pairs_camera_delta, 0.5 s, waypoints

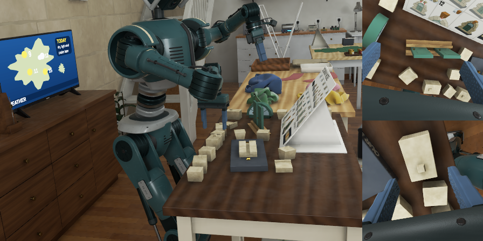R 128 19 1594, 7 96 26, -92 -4 40, 68. L 350 -266 1789, 27 96 8, -11 12 -99, 110. Base. Camera 522, -7 -96 -26

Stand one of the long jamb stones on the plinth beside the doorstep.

R: position x=-2 y=+44 z=-4 | L: position x=+0 y=+0 z=+0
